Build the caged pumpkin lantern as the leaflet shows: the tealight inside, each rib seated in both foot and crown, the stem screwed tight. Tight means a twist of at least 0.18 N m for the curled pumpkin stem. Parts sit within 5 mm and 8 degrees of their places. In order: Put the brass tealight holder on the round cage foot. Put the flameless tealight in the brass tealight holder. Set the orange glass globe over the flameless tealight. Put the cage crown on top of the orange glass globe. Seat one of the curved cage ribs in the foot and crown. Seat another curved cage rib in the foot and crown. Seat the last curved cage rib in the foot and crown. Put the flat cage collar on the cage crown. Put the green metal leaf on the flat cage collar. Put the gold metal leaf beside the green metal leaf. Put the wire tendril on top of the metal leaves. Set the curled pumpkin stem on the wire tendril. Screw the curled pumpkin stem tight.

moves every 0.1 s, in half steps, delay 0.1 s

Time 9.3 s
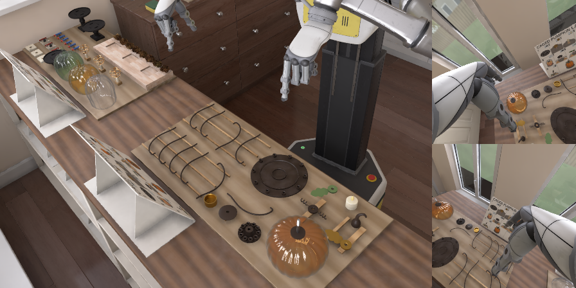C543 R462660544533593484436509423071t509490633i516608636m506547581r490543572e449644652 L536651462500600500564500577073t509510633i516388634m507453580r489456571e630642467

R606492471479522407500e501534510
R599478471485528395500e500538513
R580464471491534381500e502534514
R552458469500542369500e503540516
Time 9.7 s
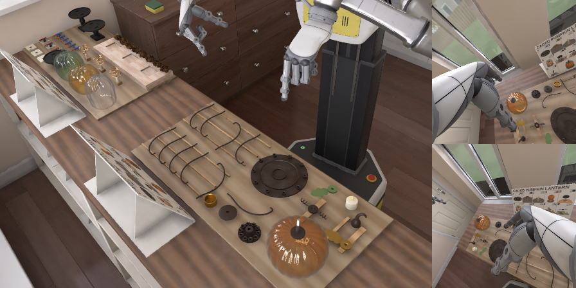C543 R486657537579551464442541430071t509490633i516608636m506547581r490543572e449649655 L536651462500600500564500577073t509510633i516388634m507453580r489456571e630642467

R517454467507548360500e503542513
R479456466512552353500e504542515
R442452463514554352500e504540507
R414446463512552356500e503544500
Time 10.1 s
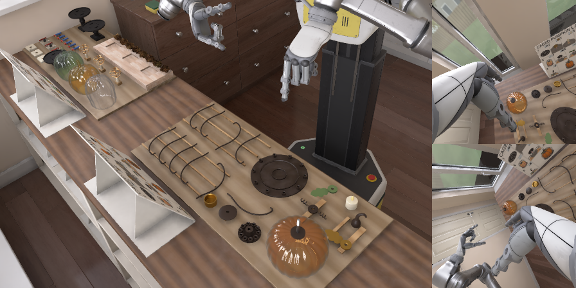C543 R491644528570470436488584448071t509490633i516608636m506547581r490543572e450655659 L536651462500600500564500577073t509510633i516388634m507453580r489456571e630642467

R396442467507550363500e501542489
R387450472504548368500
R387478481507544371500e499538477
R396514488512540372500e501538476
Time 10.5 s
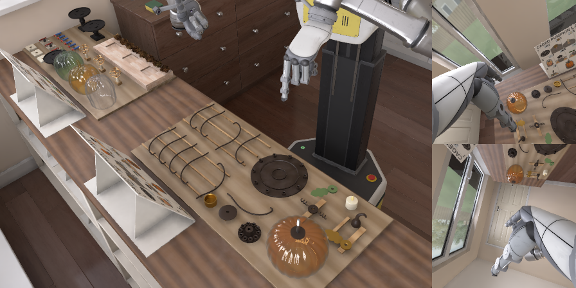C543 R465632519491442419553566447071t509490633i516608636m506547581r490543572e450662658 L536651462500600500564500577073t509510633i516388634m507453580r489456571e630642467

R415554496520538375500e502542475
R443584501527534380500e502538475
R475606508532530386500e502534475
R503616516537526392500e503534476
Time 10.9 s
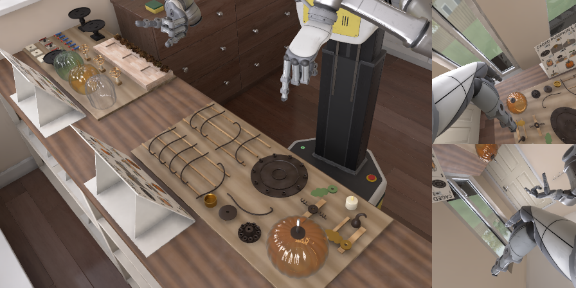C543 R444644518435493424575513435071t509490633i516608636m506547581r490543572e450669654 L536651462500600500564500577073t509510633i516388634m507453580r489456571e630642467

R529618522542522401500e503530476
R553612531546518412500e502522477
R570600540548514423500e502520477
R577584545547510432500e502516480
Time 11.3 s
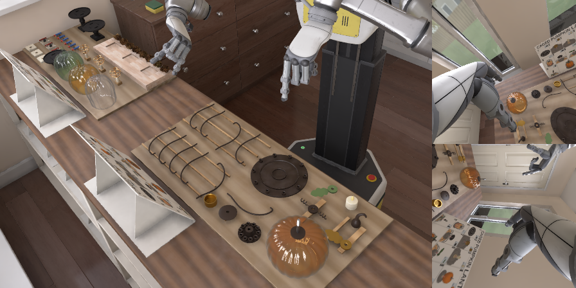C543 R449673523444562444560483422071t509490633i516608636m506547581r490543572e451676651 L536651462500600500564500577073t509510633i516388634m507453580r489456571e630642467

R579570551546506440500e503516482
R578554552544504450500e503516482
R571542550540502461500e503516479
R560530546535500467500e501510483
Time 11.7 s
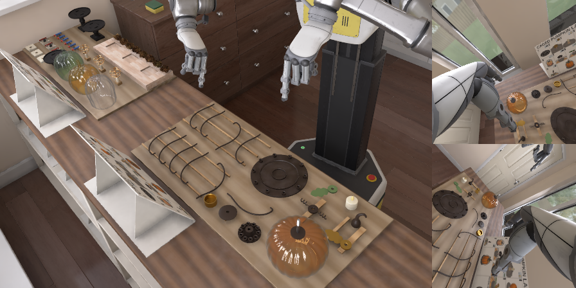C543 R467690535478594474548487413071t509490633i516608636m506547581r490543572e452680648 L536651462500600500564500577073t509510633i516388634m507453580r489456571e630642467

R550520541531498474500e500504487
R541514533523498481500e501506489
R528506524515498487500e501506489
R516502516510500494500e501506492
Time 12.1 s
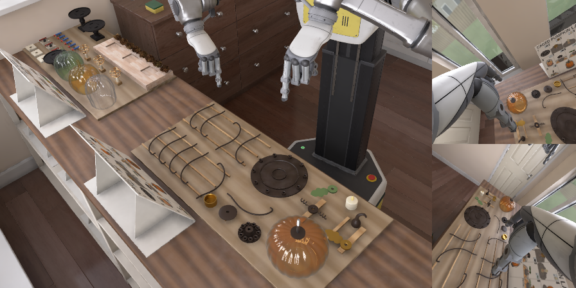C543 R479696545497600496547497412071t509490633i516608636m506547581r490543572e453682647 L536651462500600500564500577073t509510633i516388634m507453580r489456571e630642467

R508500506506500498500e499500490
hold
hold
hold
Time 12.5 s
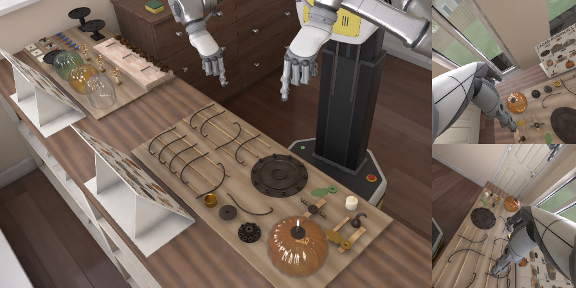C543 R481697547500600501547500412071t509490633i516608636m506547581r490543572e453682646 L536651462500600500564500577073t509510633i516388634m507453580r489456571e630642467

hold
hold
R501496502
R503496503
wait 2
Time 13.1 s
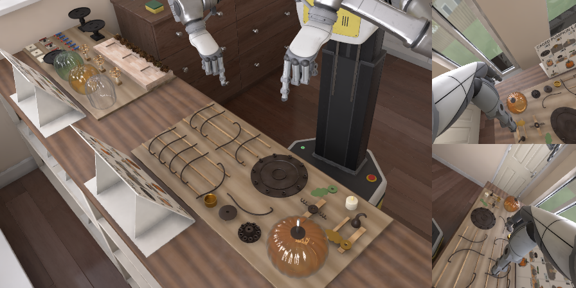C543 R481697547500600500547500412071t509490633i516608636m506547581r490543572e452682646 L536651462500600500564500577073t509510633i516388634m507453580r489456571e630642467

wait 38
R502486496500502500500t500504501i500501500 L507490502t501496500i500506501e506490500
R500476487500504500500t501507501i500498500 L514488501t501493501i500510502e514482501
R497490469500510500500t501510501i500494500 L526510499500498500500t502490501i500512501e530486501
R495512447498516501500t502510500i500491500 L536542499500496500500t502490500i500511500e544508499
